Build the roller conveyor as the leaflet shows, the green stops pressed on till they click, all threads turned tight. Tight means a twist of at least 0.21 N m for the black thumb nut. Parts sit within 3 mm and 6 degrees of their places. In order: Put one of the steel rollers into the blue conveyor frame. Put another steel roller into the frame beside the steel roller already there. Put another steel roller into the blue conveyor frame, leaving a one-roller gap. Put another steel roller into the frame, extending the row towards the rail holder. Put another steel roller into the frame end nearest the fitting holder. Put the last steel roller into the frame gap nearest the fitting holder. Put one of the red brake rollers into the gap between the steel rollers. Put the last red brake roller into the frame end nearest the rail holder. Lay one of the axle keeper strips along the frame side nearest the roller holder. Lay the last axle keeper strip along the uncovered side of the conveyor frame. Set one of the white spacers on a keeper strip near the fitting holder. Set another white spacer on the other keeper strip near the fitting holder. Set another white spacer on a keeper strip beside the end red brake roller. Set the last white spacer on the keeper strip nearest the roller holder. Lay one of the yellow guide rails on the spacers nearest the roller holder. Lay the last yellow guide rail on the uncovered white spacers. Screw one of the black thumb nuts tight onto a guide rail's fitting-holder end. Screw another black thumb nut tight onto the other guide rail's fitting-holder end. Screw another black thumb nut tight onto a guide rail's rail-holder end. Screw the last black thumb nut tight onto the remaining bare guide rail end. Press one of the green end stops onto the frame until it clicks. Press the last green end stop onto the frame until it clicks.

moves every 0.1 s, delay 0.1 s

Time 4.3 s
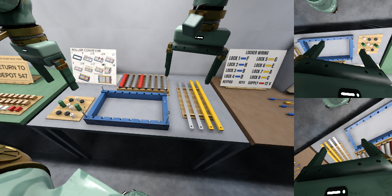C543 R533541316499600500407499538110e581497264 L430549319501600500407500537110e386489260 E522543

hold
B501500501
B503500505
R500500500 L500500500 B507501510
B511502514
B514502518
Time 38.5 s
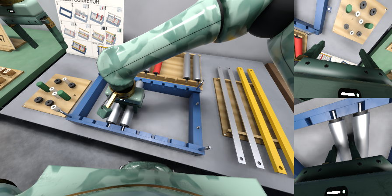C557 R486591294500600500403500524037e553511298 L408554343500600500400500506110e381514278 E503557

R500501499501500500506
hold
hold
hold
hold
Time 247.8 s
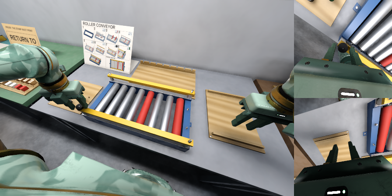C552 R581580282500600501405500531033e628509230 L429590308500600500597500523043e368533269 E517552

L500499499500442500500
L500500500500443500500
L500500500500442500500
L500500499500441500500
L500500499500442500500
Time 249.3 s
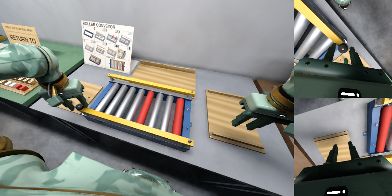C552 R581580282500600501405500531033e628509229 L429590308500600500407500462043e368530269 E517552

L500500500500450500460
L500501500500490500460
L500499500500533500471
L500499500500553500500
L500499500500557500500
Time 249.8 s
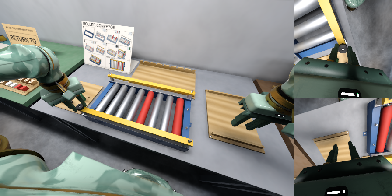C552 R581580282500600501405500531033e628509230 L429590308500600500410500456028e368532269 E517552

L500499500500556500500
L500499500500556500500
L500499500500556501500
L501499500500554501500
L501499500500541500500
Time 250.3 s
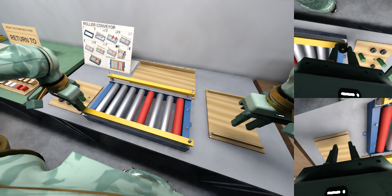C552 R581580282500600501405500531033e628509230 L429590308500600500412500548028e368531269 E517552

L501499500500526500500
L501499500500520500500
L501499500500519500500
L501499499500519500500
L501499499500521500500
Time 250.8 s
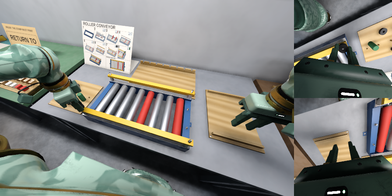C552 R581580282500600501405500531033e628509230 L429590309500600500448500585027e368532269 E517552

L501499499500534500500
L501499499500548500500e500503500
L501499499500555500500
L501499499500556500500
L501499499500557500500
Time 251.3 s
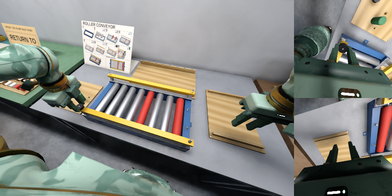C552 R581580282500600501405500531033e628509229 L429590308500600501531499595027e368532269 E517552

L501499499499556500500
L501499499499556501500
L501499499500556501500
L501499499500556500500
L501499499500554500500
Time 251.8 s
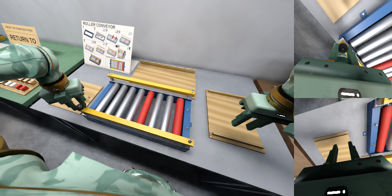C552 R581580282500600501405500531033e628509229 L429590308500600501598500519027e368532269 E517552

L501499499500540501500
L500499499500496500500
hold
hold
hold
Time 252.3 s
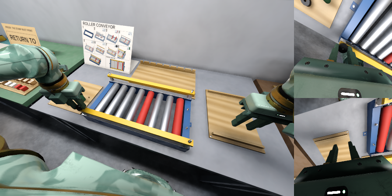C552 R581580282500600501405500531033e628509229 L429590308500600501600500502027e368532268 E517552

hold
L500499500500505500500
L500499500500512500500
L500499500500515500500
L500499499500515500500
L500499499500515500500
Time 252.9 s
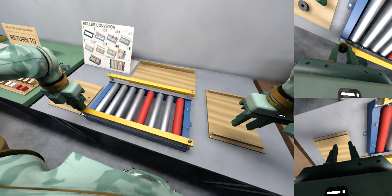C552 R581580282500600501405500531033e628509230 L429590308500600501599500486027e368532268 E517552

L500499499500514500500
L500499499500509500500
hold
hold
hold
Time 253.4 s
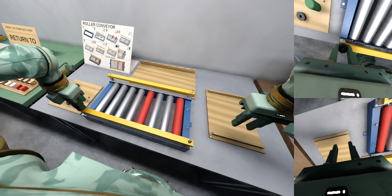C552 R581580282500600501405500531033e628509229 L429590308501600501596500471027e368532268 E517552

hold
L500499500500508500500
L500499500500514500500
L500499499500511500500
hold
hold
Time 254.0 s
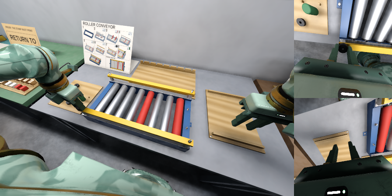C552 R581580282500600501405500531033e628509229 L429590308501600501591500460027e368532268 E517552

hold
L500499500500501500516
hold
hold
L500500499
L500497499500499500500
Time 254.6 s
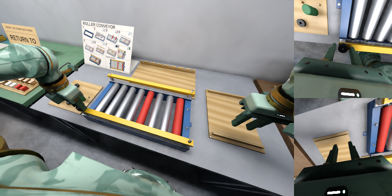C552 R581580282500600501405500531033e628509230 L429590308501600501591500459043e368532268 E517552

L500490499500496500500
L497485502500487500500
L491484506500475500500
L484487510500464500500
L478492513500455500500e498495490
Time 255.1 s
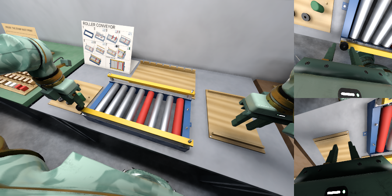C552 R581580282500600501405500531033e628509230 L426584310501600501599499486043e367530266 E517552

L475497515500451500500e498495490
L475502515500449500500e499495492
L477506514500450501500
L477508514500449501500
L477510514500449500500
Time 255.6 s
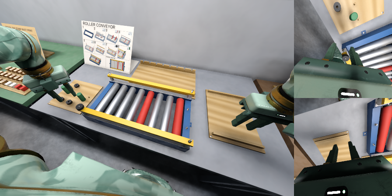C552 R581580282500600501405500531033e628509229 L413584318500600500570500571043e367527262 E517552

L476511514501449500500
L476511515501450501500e500500501
L477511515500450500500e500503503
L477512515500449500500
L477512514500450501500
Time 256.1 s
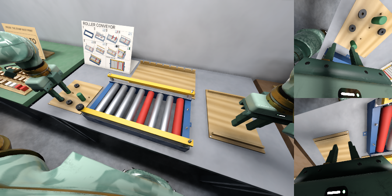C552 R581580282500600501405500531033e628509230 L400591327500600500480500598043e367527263 E517552

L479511512501454501500
L484511510501460500500
L489511507501473500500
L493512504500488500500
L497509501
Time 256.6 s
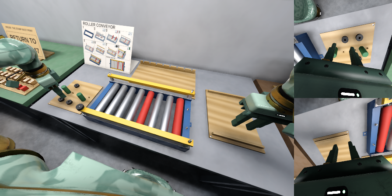C552 R581580282500600501405500531033e628509230 L391598332500600500422500562043e368528266 E517552

L499504500
hold
hold
hold
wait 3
L500505500
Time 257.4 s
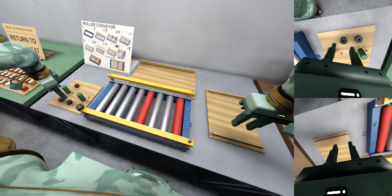C552 R581580282500600501405500531033e628509230 L391600333500600500421500562043e368528266 E517552

L499511500
L499519500501499500500
L498525500
L498525499500499500500
L499522499
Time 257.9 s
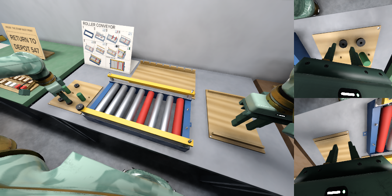C552 R581580282500600501405500531033e628509230 L390609333500600500421500561043e368530268 E517552

L500516500
L500510499
L500504499
L500501500
hold
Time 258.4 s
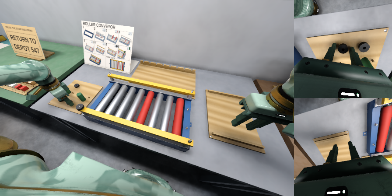C552 R581580282500600501405500531033e628509230 L390616333500600500421500561043e368532270 E517552

hold
L500499500500500500460
L500499499500500500460
L500500499500500500472
L500500500
L500499500
L500494500
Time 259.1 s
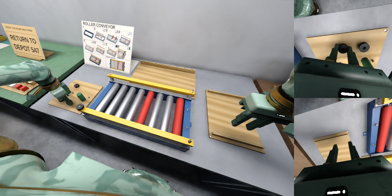C552 R581580282500600501405500531033e628509230 L390616333500600500421500561028e368532270 E517552

L500486500
L502474500
L503464501
L504456502500500500500e499494494
L505452502e499497495
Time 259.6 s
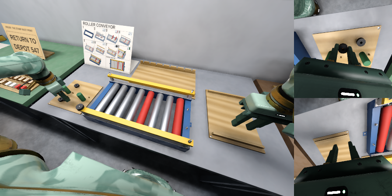C552 R581580282500600501405500531033e628509230 L391603333500600500421500561028e368528267 E517552

L507451504
L512454507
L522462513
L532472519
L539485524
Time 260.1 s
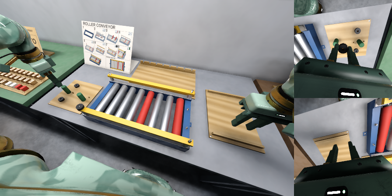C552 R581580282500600501405500531033e628509230 L399579338500600500421500561028e370534274 E517552

L542494526
L544498526501500501500
L545499526e529513541
L545500526e529502537
L544500526e530500533
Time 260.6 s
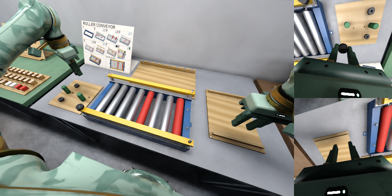C552 R581580282500600501405500531033e628509230 L422576351499600500421499561028e385545298 E517552

L543500525e532498531
L542500524e533496529
L538500522
L531502518
L519506510
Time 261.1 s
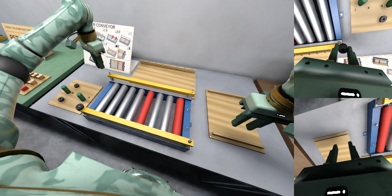C552 R581580282500600501405500531033e628509229 L442576363499600500421499561028e399544310 E517552

L508509504
L502507501
hold
hold
hold
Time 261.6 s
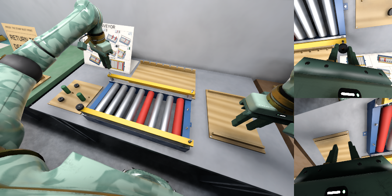C552 R581580282500600501405500531033e628509229 L448579367499600500421499561028e404546313 E517552

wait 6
L499499499
hold
hold
hold
L500501500
L500503500
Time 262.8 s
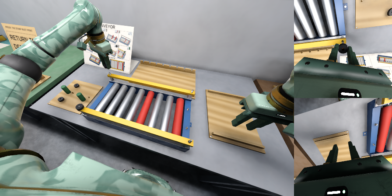C552 R581580282500600501405500531033e628509229 L447579366499600500421499561028e403546313 E517552

L500504499
L501505499
L500505499
L500505500
L500505500
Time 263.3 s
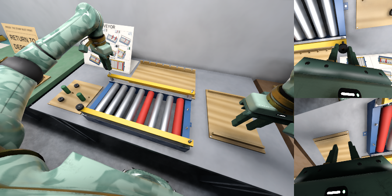C552 R581580282500600501405500531033e628509229 L447582367499600500421499561028e403548313 E517552

L500505499
L500505499
L500505499
L500505500
L500505500
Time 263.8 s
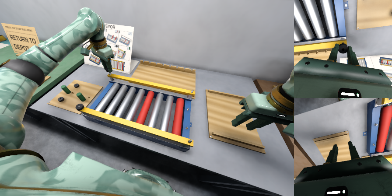C552 R581580282500600501405500531033e628509229 L447585366499600500421499561028e403550312 E517552

L500505499
L500505499
L500504500
L500504500
L500506499
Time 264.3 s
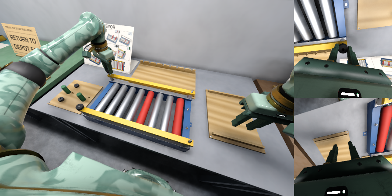C552 R581580282500600501405500531033e628509229 L448588367499600500421499561028e403551312 E517552

L500505499
L500505499
L500505499
L501505499
L500500500
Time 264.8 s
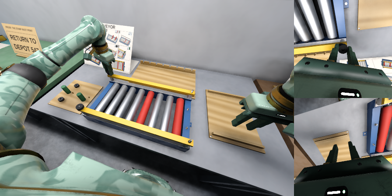C552 R581580282500600501405500531033e628509230 L447590367499600501421499561027e403553312 E517552

L500500499
hold
hold
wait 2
L501500499500525500500
L501500499499550500500
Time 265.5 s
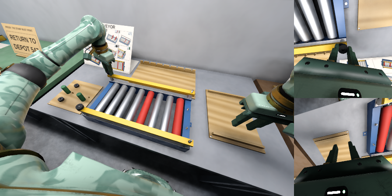C552 R581580282500600501405500531033e628509229 L447590367499600500421499561027e403552312 E517552

L501500499499558500500
L501500499500559500500
L501500499500559500500
L501500499499558501500e503504500
L501500499499559501500e500499500
